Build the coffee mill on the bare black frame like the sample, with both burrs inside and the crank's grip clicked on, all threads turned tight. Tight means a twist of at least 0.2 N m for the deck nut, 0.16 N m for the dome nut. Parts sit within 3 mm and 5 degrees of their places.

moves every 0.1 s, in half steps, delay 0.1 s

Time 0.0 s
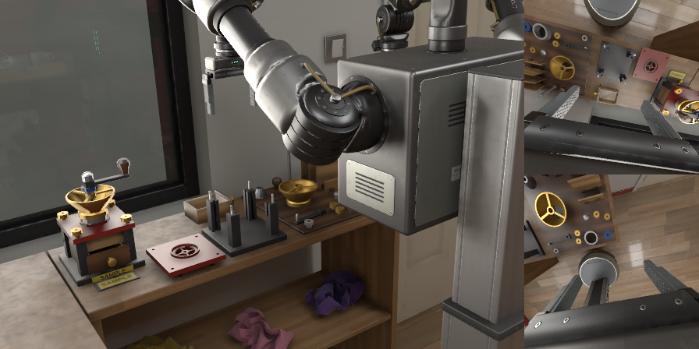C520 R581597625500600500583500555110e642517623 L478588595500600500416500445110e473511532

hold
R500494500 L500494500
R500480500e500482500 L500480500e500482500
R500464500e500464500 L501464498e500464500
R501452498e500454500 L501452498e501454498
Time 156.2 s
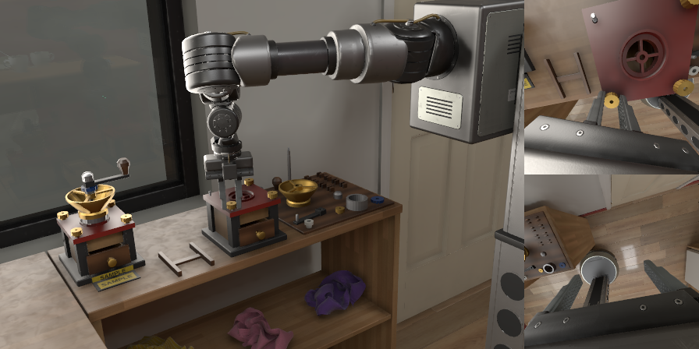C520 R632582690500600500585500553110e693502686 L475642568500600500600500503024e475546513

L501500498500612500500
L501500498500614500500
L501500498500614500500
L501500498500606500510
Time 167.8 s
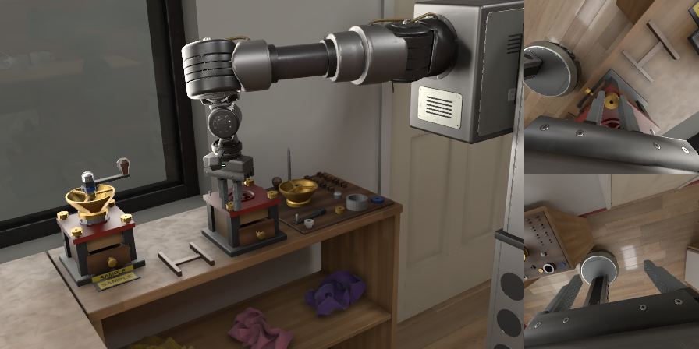C520 R632582689500600500585500553110e693502686 L475642568500600500418500557024e476549513

L503500499500612500500
L503500499500614500500
L503500499500616500500
Re501500498 L503500499500614500500e499494502
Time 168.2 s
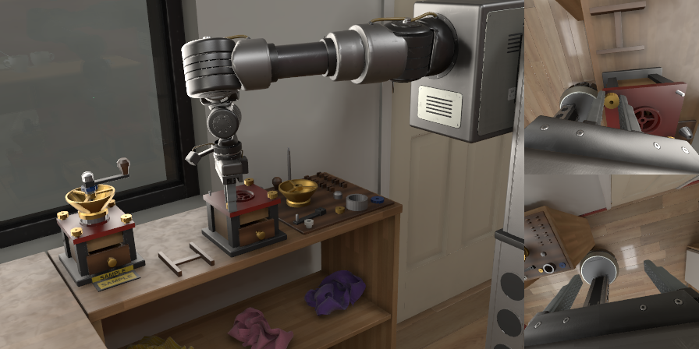C520 R632582689500600500585500553110e693501686 L475642568500600500488500599024e476548513

L503500499500612500500
L503500499500612500500
L504500497500614500500
L504500497500614500500
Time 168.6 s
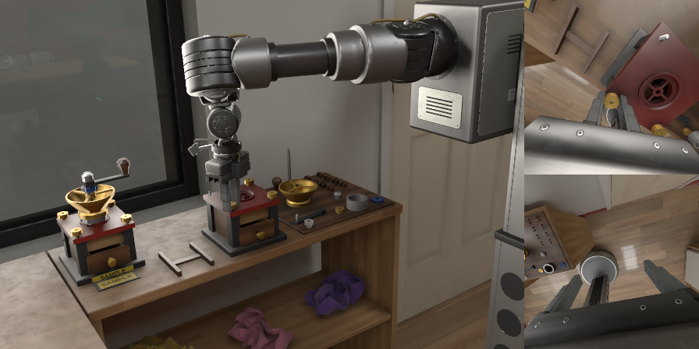C520 R632582689500600500585500553110e693501686 L475642568500600500565500576024e475547513

L504500497500612500500
L502500496499612502500e501494503
L502500496499614502500
L502500496500614500500
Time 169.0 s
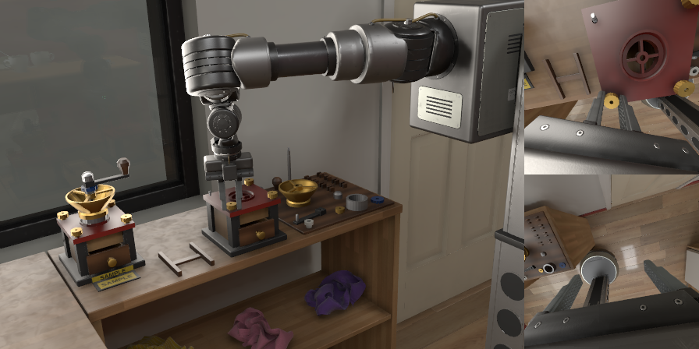C520 R632582690500600500585500553110e693501686 L475642568500600500600500503024e475547513

L502500496500614500500
L502500496500614500500e502496501
L499500497499614502500
L499500497499604502510
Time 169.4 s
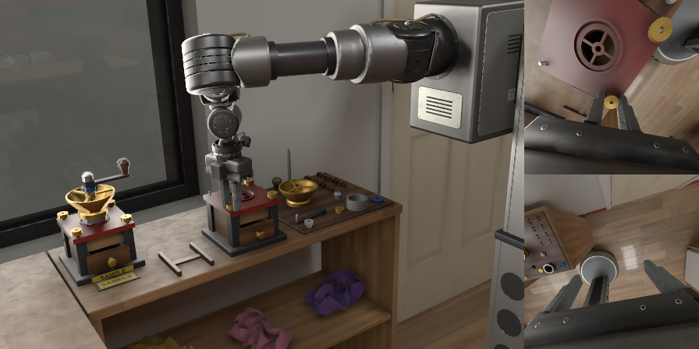C520 R632582689500600500585500553110e693501686 L475642568500600500569500428024e475547513

L499500497500568500500
hold
L500500500500504500500
hold
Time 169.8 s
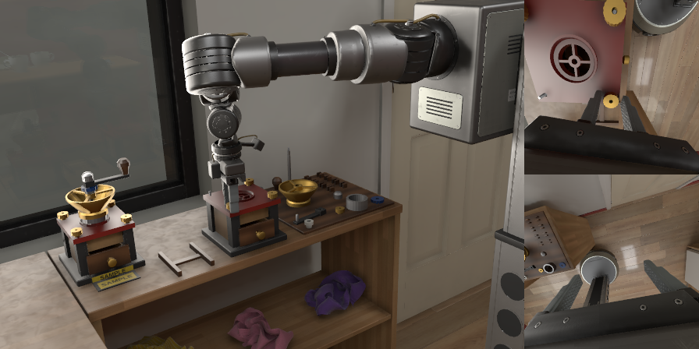C520 R632582689500600500585500553110e693502686 L475642568500600500535500406034e475547513

hold
L500500500500454500500
L501500498500410500500e502496501
L501500498500390500500
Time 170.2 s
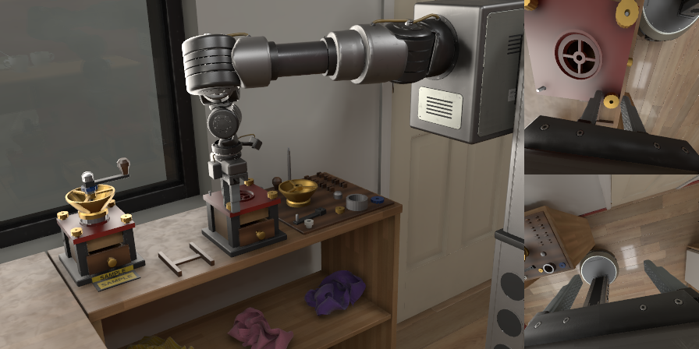C520 R632582689500600500585500553110e693502686 L475642568500600500555500416034e475547513

L500498500500390500500
L500498500500388500500
L500500500500390500500
L500500500500390500500
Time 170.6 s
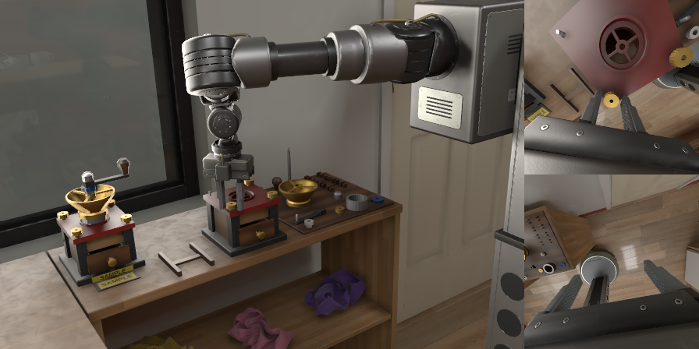C520 R632582689500600500585500553110e693502686 L475642568500600500598500482034e475547513

L500500500500388500500e502498501
L500500500500388500500
L502500501500390500500
L502500501500390500500
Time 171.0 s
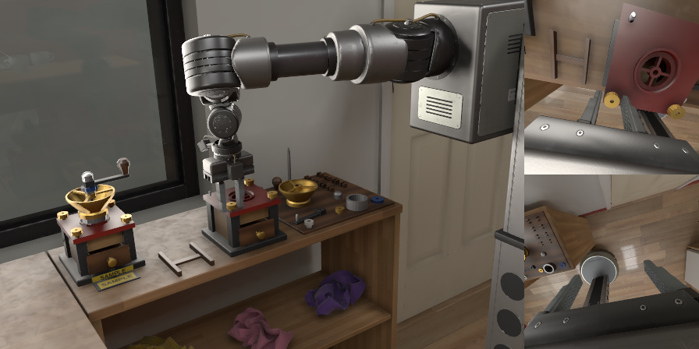C520 R632582689500600500585500553110e693501686 L475642568500600500581500559034e475547513

L500500500500388500500
Re498500499 L500500500500388500500e499496502
L500500500500390500500
L500498500500390500500
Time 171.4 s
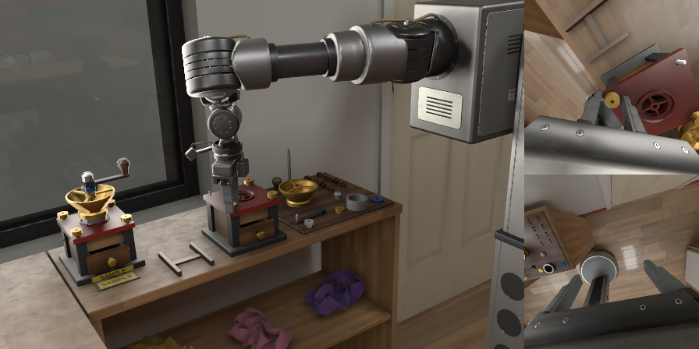C520 R632582689500600500585500553110e693501686 L475642568500600500512500599034e476548513

L501500498500388500500
L500500500500390500500
L500500500500390500500
L500498500500390500500e500498500
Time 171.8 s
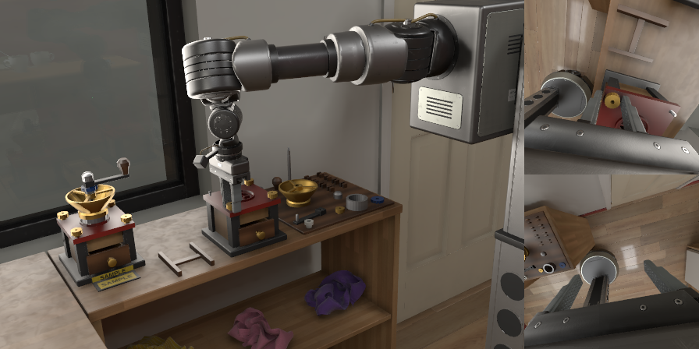C520 R632582689500600500585500553110e693501686 L475642568500600500436500577034e476548513

L500500500500390500500
L500500500501390498500
L500500500501390498500
Re501500498 L500500500500390500500e499498502
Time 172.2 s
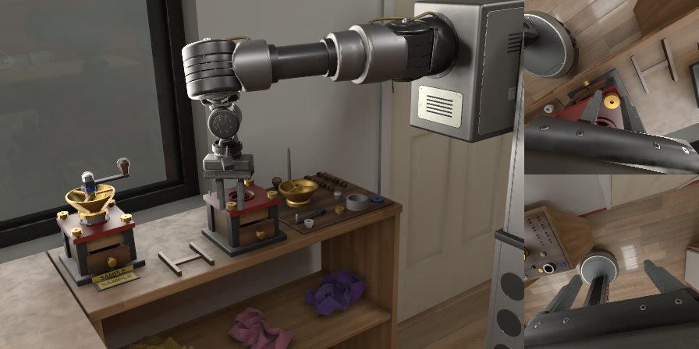C520 R632582689500600500585500553110e693501686 L475642568500600500400500507034e476549513

L500500500500388500500
L500498500500388500500
L500500500500398500500
L500500500500436500500
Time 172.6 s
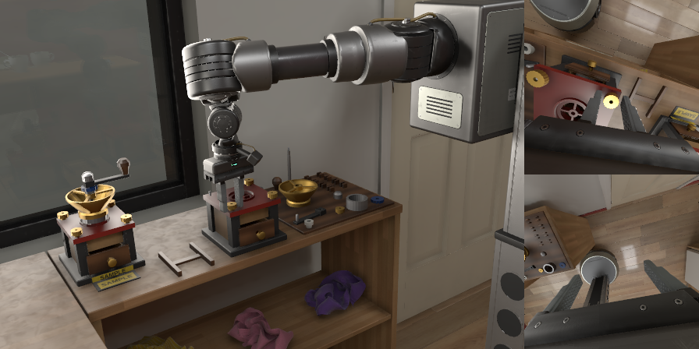C520 R632582689500600500585500553110e693501686 L475642568500600500427500432034e476549512

L500500500500476500500
hold
L502500501500500500466
hold
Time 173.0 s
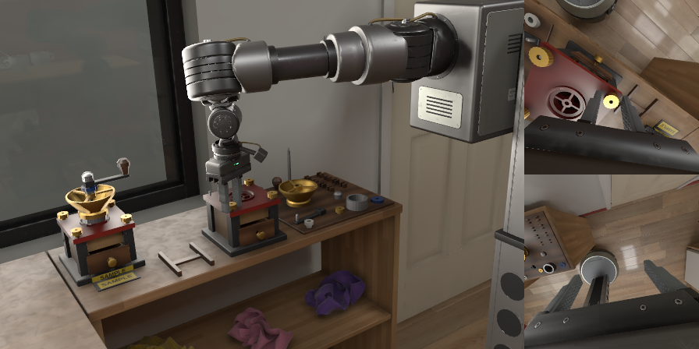C520 R632582689500600500585500553110e693501686 L475642568500600500441500419034e476549512

hold
hold
hold
hold
L500500500500546500500
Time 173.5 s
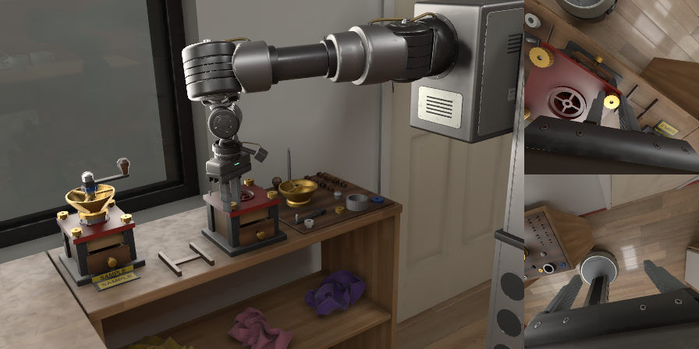C520 R632582689500600500585500553110e693501686 L475642568500600500441500419024e476549513

L500500500500592500500e500494500
Re501506503 L500500500500612500500
L500500500500614500500
L500500500500614500500e500496500
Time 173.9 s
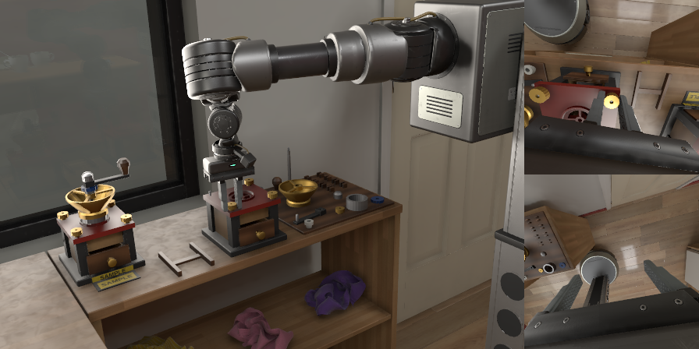C520 R632582689500600500585500553110e693501686 L475642568500600500405500470024e476549513

L500500500500614500500
L500500500500614500500
L503500499500612500500
L503500499500612500500
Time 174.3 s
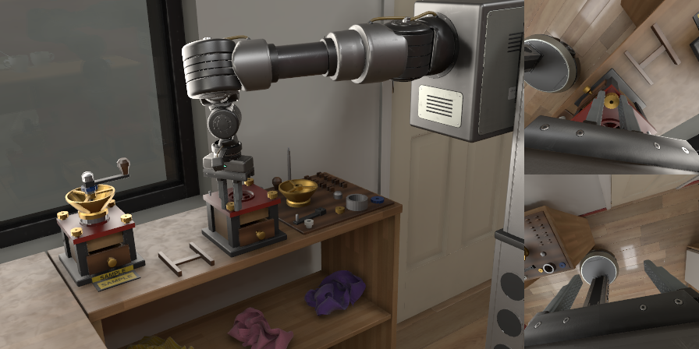C520 R632582689500600500585500553110e693502686 L475642568500600500414500550024e476548513

Re501500498 L503500499500612500500e499494502
L503500499500614500500
L503500499500614500500
L503500499500612500500
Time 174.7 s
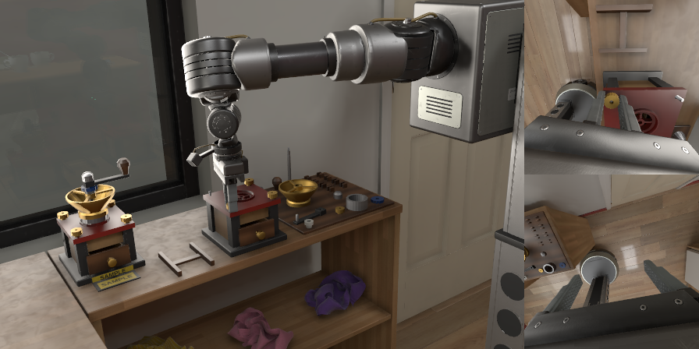C520 R632582689500600500585500553110e693502686 L475642568500600500479500598024e475548513

L503500499500612500500
L503500499500614500500e502492501
L503500499502614501500
L503500499502614501500
